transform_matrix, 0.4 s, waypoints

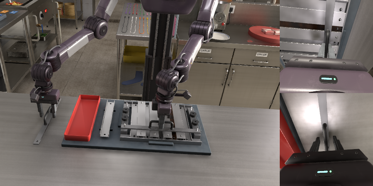R 503 -508 27, 0 0 -100, 1 -100 0, 44. L 578 -17 71, 0 0 -100, 100 0 0, 9. Base. Camera 1433 -131 739, -85 2 -52, -2 100 7
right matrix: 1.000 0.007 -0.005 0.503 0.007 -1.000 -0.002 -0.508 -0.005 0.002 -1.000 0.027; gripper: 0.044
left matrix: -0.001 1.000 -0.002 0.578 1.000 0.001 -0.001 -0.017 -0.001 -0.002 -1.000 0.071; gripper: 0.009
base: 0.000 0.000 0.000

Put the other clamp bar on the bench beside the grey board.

right matrix: 1.000 0.021 0.001 0.501 0.021 -1.000 -0.002 -0.470 0.001 0.002 -1.000 0.073
left matrix: -0.004 1.000 -0.001 0.577 1.000 0.004 0.002 -0.016 0.002 -0.001 -1.000 0.100; gripper: 0.000
